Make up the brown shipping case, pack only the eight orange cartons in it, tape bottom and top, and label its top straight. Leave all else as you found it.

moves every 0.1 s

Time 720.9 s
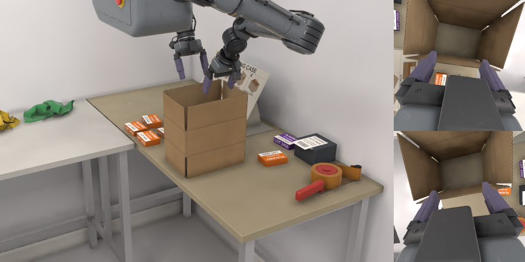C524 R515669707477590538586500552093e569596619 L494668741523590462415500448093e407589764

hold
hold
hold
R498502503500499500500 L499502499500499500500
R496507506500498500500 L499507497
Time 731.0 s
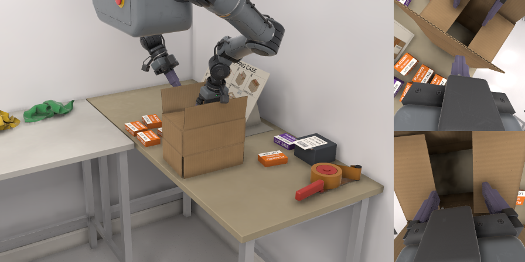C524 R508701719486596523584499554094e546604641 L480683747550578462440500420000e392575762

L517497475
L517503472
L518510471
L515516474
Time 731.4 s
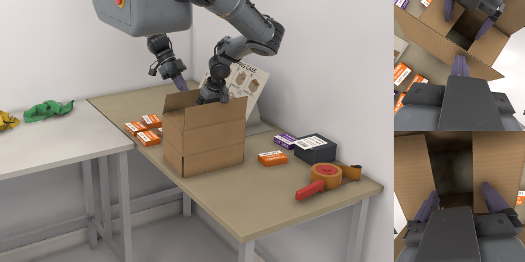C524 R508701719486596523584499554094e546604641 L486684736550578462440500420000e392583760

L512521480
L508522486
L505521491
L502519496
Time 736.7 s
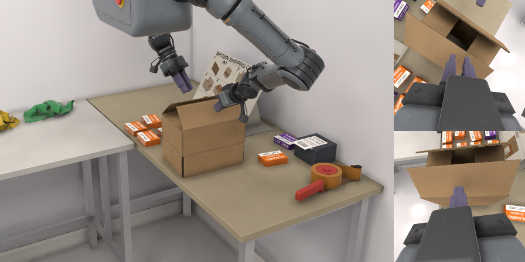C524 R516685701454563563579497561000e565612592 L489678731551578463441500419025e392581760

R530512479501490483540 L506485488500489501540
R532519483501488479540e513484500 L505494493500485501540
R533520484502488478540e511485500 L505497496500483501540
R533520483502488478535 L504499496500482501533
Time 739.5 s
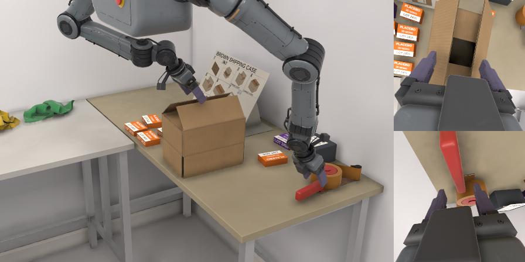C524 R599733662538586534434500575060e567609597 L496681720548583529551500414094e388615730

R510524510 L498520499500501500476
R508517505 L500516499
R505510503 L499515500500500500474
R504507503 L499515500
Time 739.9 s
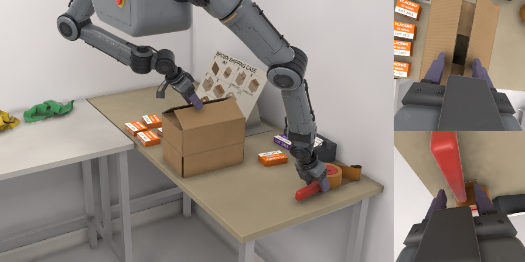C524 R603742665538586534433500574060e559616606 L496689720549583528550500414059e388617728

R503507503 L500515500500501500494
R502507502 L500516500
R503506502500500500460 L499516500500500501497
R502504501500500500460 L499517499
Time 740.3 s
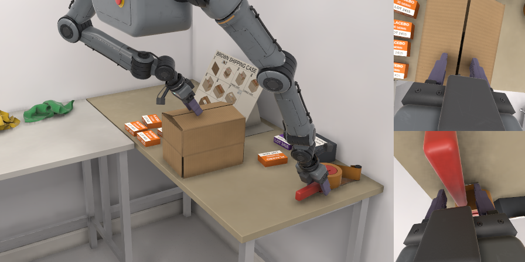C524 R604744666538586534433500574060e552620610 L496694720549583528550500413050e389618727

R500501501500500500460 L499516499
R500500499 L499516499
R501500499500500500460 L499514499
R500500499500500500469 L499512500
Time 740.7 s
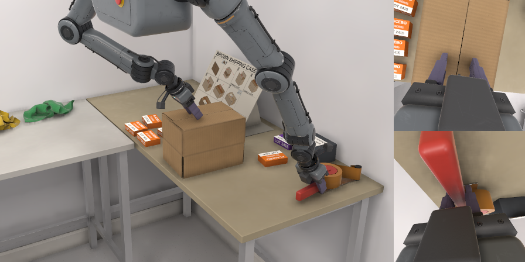C524 R604744667538586534433500574026e551621611 L496698720549582528550500413050e389619726

L499512500500500501500
hold
hold
hold
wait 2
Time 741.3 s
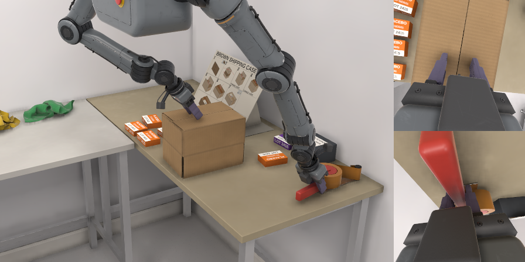C524 R604744667538586534433500574026e552621611 L496698720549582528550500413050e389619726

R495490504500506506500
R489479509500511513500
R490472512500513516500
R489470512500513515500
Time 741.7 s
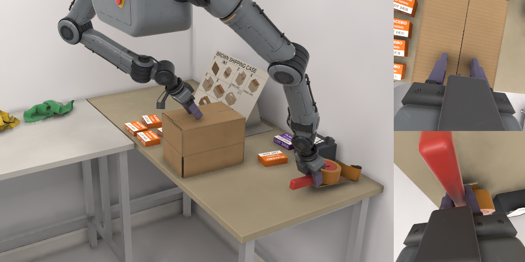C524 R600738670528592528445491583026e561613608 L496698720549582528550500413050e389619726

R487471511500513515500
R489472510501513515500
R491475508502513514500
R493478505503514514500
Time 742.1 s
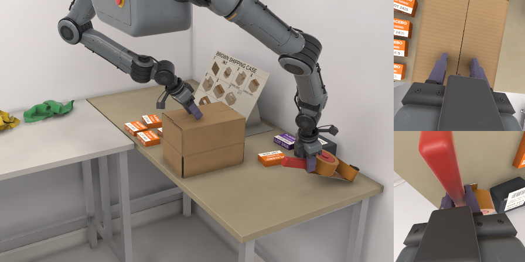C524 R594726674511596524466481592026e567606607 L496698720549582528550500413050e389619726

R492479504503514514500
R493479503503515513500
R493480501503514513500
R494481498503514513500
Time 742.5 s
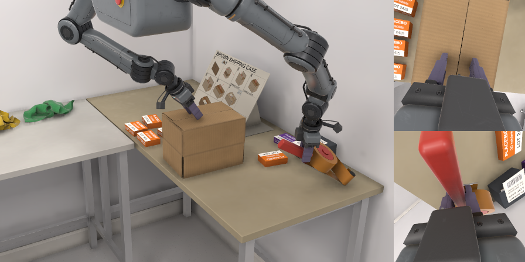C524 R590719675497596526489474596026e570604603 L496698720549582528550500413050e389619726

R494482497504515512500
R495484495505515512500
R495485493506515512500
R496485492506515511500
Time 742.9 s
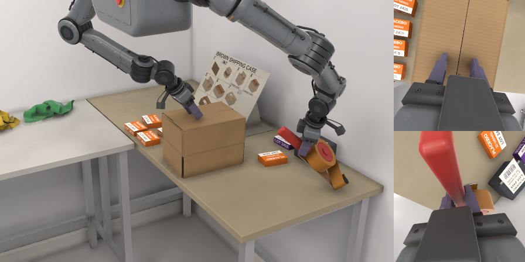C524 R587711673483592535521468593026e572604594 L496698720549582528550500413050e389619726

R496486493505515511500e502499476
R495486498505515512500
R491480509505512511500
R487474519504509509500
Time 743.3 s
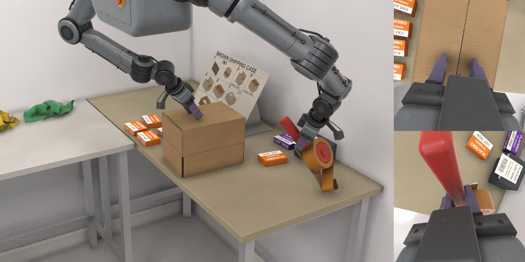C524 R584704673476585546546469583026e572604585 L496698720549582528550500413050e389619726

R485470531504508508500
R484468537504507509500
R483467541505506509500
R482468542505506508500
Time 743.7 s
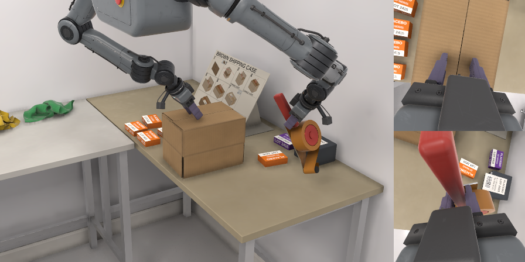C524 R576690689469579554560472575026e572604589 L496698720549582528550500413050e389619726

R482469542505506508500
R483468542505506508500
R483467542504506509500
R482467541504506509500
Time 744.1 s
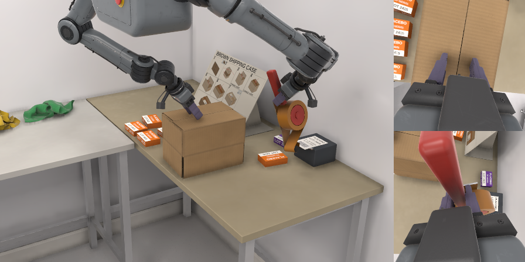C524 R568676708464570561570477567026e570605598 L496698720549582528550500413050e389619726

R483467542505507508500
R483468541505507508500
R483468541505506508500e496499523
R484468541505506509500
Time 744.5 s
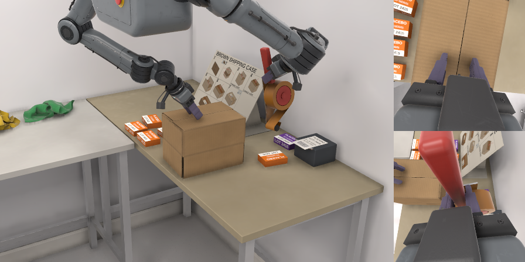C524 R559662727462561569579483558026e568605607 L496698720549582528550500413050e389619726

R484471540504507509500
R482479536504506508500
R480494532503504505500
R478511526502503503500
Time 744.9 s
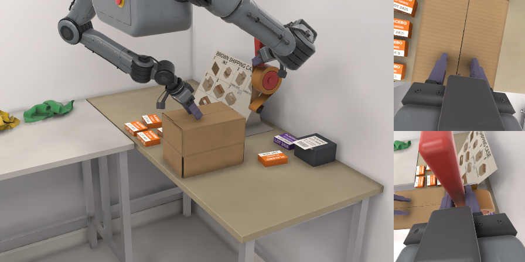C524 R551654744461553576586490551026e563606618 L496698720549582528550500413050e389619726

R476528520
R477537513
R485525506
hold
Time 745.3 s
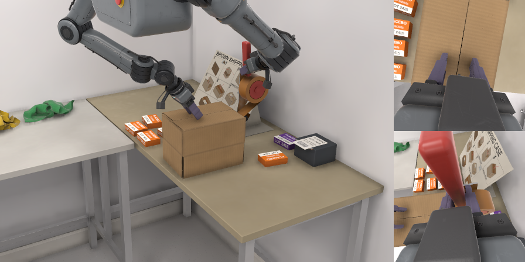C524 R541666751461551577586491550026e554611626 L496698720550582528550500413050e389619726

hold
R501500499
hold
R499500498
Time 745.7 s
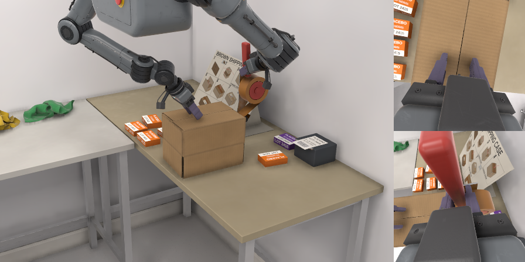C524 R542666751461551577586491549026e554610626 L496698720549582528550500413050e389619726

R492501492501501500500
R485502487
R485502488501501501500
R490499494
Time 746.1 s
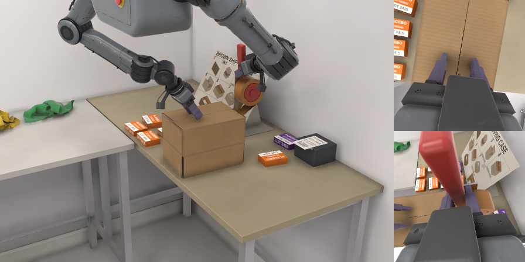C524 R537667747462551578587491548026e554615620 L496698720549582528550500413050e389619726

R492499495
R491498495
R493491495
R494482497
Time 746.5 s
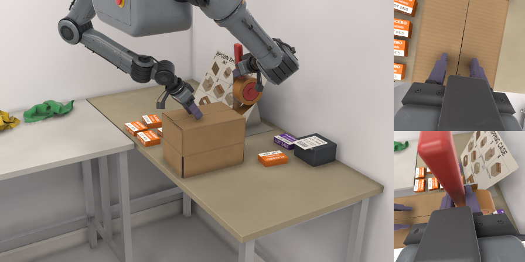C524 R535665745465550579587488547026e554617616 L496698720549582528550500413050e389619726

R496478498
R496478498
R495482497499499503500
R493487497500499502500
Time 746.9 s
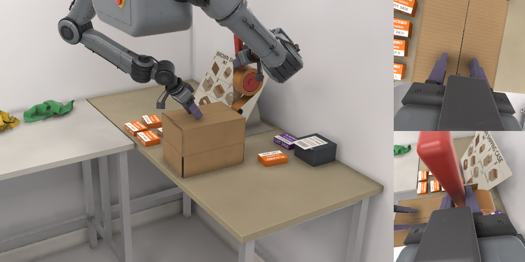C524 R535656745465550579587488547026e556615615 L496698720549582528550500413050e389619726

R491492495500499500500
R489495493500499499500
R485497492501499499500
R482500490501499499500e500504491
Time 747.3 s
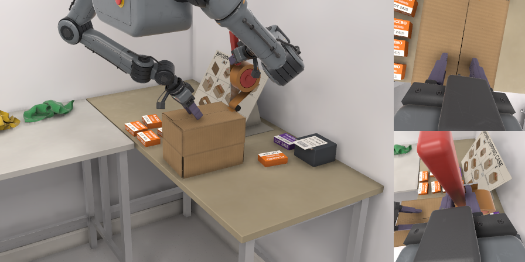C524 R530652743466550580587483547026e556616612 L496698720549582528550500413050e389619726

R481502489500499499500
R484504490500500498500 L499510500
R490503493 L499501499500501501500
L498492500500503501460e498493510
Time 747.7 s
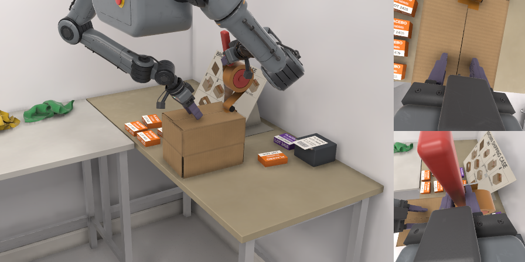C524 R524652740467550580586480547026e556618608 L496698720549583528549500413050e389619726

L496490506500510499460e494480524
R500503500500500500500 L493493515501516496460e491468534
L490497517501519496500
L490498516500520496461
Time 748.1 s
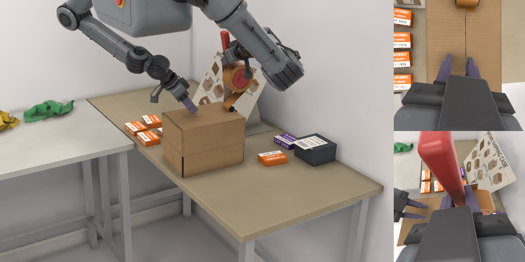C524 R524652739467550580586480547026e556618608 L493695724557580518530500405025e386607739

L490498516500520495500
L490498516500520495500
L490499515501520496500
L490500515501518496500
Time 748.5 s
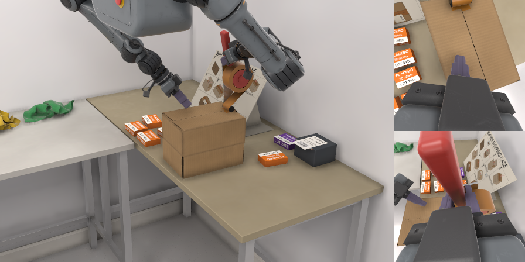C524 R524652739467550580586481547026e556618608 L488694731565576499499500400000e386593750

L494507510500511497500
L498515504
L500516499
L499513499
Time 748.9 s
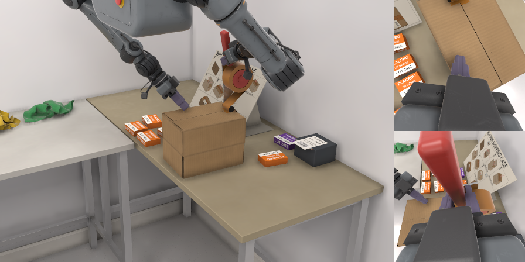C524 R523652739467549580586481547026e556618608 L487698734567574493489500401000e387593751

L499511501
hold
L499511500
L499511500501500502500
R498504498
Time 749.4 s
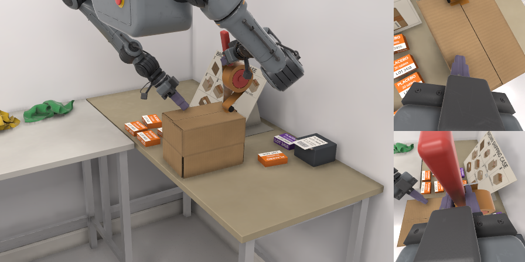C524 R523652740467549580586481547026e556618608 L486698734568573492489500401000e387593750

R488504492501500498500
R475505485502500496500
R469506482502500495500
R469506481502499495500
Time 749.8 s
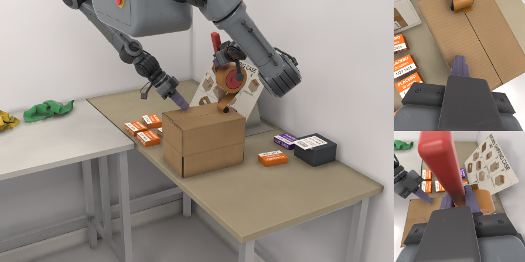C524 R515652735470548582585474546026e553622603 L486698734568573492489500401000e387593751

R469506481502499496500
R469507482502500496500
R468507482501500496500
R468507481501500496500
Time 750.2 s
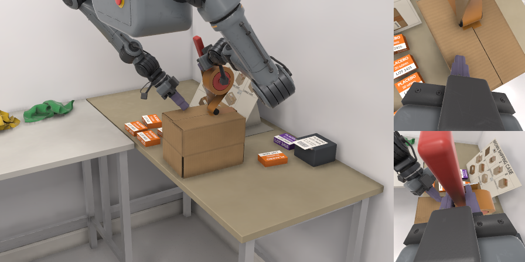C524 R501653727474547585582464545026e548627597 L486698734568573492489500401000e387593751

R469507481502500496500e489508489
R469506481502499496500
R469506482501499496500
R469506483501500496500
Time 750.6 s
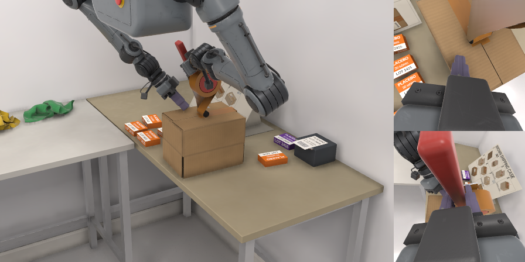C524 R488654720478545587578455543026e543631592 L486698734568573492489500401000e387593751

R470507483502500496500
R471508484502500496500
R472509484502500495500
R472509484502499495500
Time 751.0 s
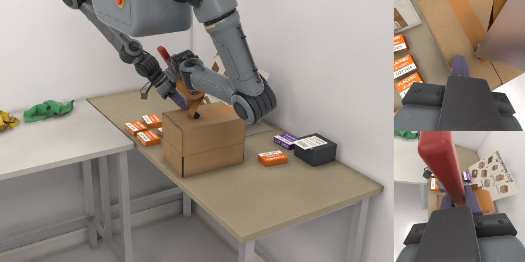C524 R476655713482542589574446540026e535635588 L486698734568573492489500401000e387593750

R472509484501499496500e483506497
R473509484501500496500e482506498
R472509484501500496500
R472509484502500496500
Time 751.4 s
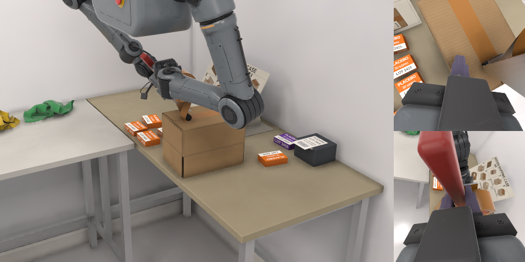C524 R464658707486539591568436537026e526638587 L486698734568573492489500401000e387593750

R472509484502500496500
R472509484501499496500
R471510483501499495500
R470511483502500495500e476504498
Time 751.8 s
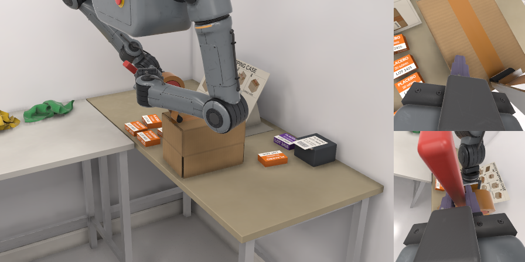C524 R452661700490535593561428534026e516640585 L486698734568573492489500401000e387593750

R471510484502500496500
R475511486502500496500
R481513489502500495500
R487514492503499493500
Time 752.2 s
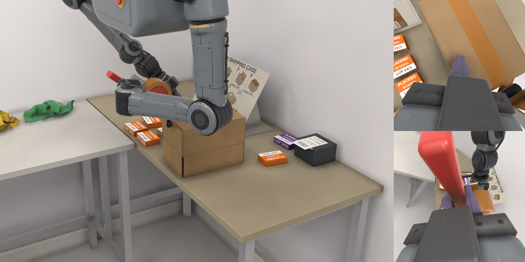C524 R441666694493532594555423531026e506641584 L486698734568573492489500401000e387593750

R494514496503499494500
R501512500503500495500
R507506503
R511501504
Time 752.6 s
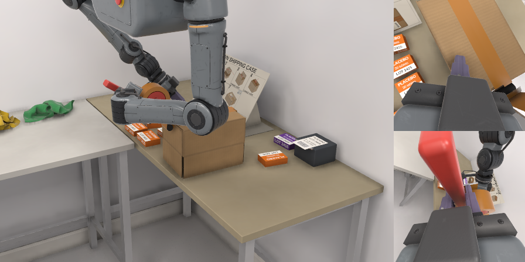C524 R440671694494529595551419528026e505641584 L486698734568573492489500401000e387593750

R511500504
R510501504
R508506503
R506513502e501500506
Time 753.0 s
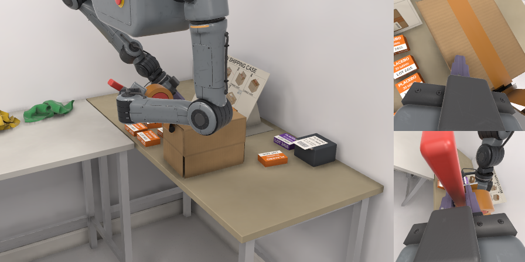C524 R444672695493531595552420529026e507641584 L487698735568573493489500401000e387594750

R503516501
R504514502502500497500
R510503504499500502500
R515491506496501507500
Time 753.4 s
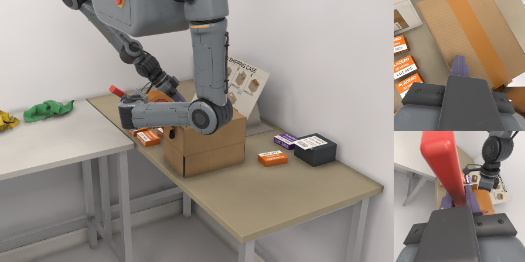C524 R445677696492532594555423531026e508641585 L487698735568573493489500401000e387594750

R514488507496500507500
R511491506497500505500
R510492505498501505500
R509493504498500504500
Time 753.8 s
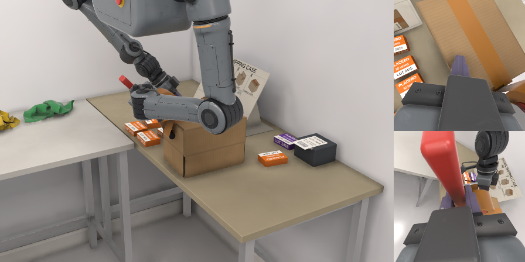C524 R450673699488538592565433536026e514640584 L487698735568573493489500401000e387594750

R506495502499500502500
hold
hold
R494497481502500497500 L497502498
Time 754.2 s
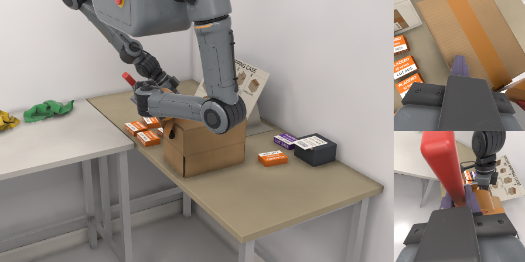C524 R451672699486539591567436537026e516640584 L487698735568573493489500401000e387594750

R490493462502500496500 L497492498500499503540
R498489453502500496500e507495470 L500484495500499501540
R514484456503500495500e519491468 L503481494500501500540
R523483456503500495500 L507484486497507496540
